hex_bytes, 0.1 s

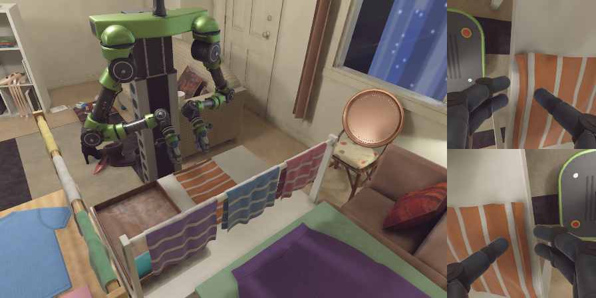R -201 936 1148, 19 95 -25, -50 32 80, 28, tips 0 -23 145, 12 22 147, -12 22 147. L -64 934 1251, 20 95 -26, 57 -32 -76, 28, tips 0 23 145, 12 -21 147, -12 -22 147. Base. Camera 1004, 3 59 80, 100 -5 0

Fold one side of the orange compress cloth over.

8067E68027EA8017ECC798008008008008008008008008007FA813806800800800C84800800800800800800800800800800800800
